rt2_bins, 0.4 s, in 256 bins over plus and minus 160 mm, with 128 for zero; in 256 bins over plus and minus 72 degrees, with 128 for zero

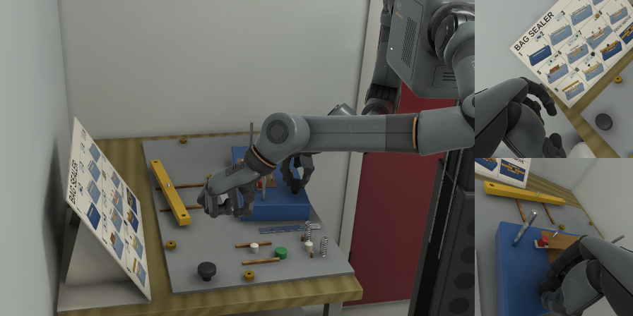R 368 41 98, 0 1 -100, 78 -62 -1, 17, tips 17 29 123, 25 63 125, 6 63 124, -13 42 56. L 560 403 208, -1 0 -100, -100 0 1, 14, tips 17 -25 107, 26 -67 109, 6 -43 75, -13 -40 66. Base. Camera 591 1430 840, -4 -90 -44, -100 3 3

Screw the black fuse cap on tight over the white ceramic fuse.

0 128 127 129 128 128 124 248 128 128 128 128 128 128 128 128 128 128 128 128 128 128 128 128 128 128 218 128 128 128 128 128 128 128 128 128 128 128 128 128 128 128
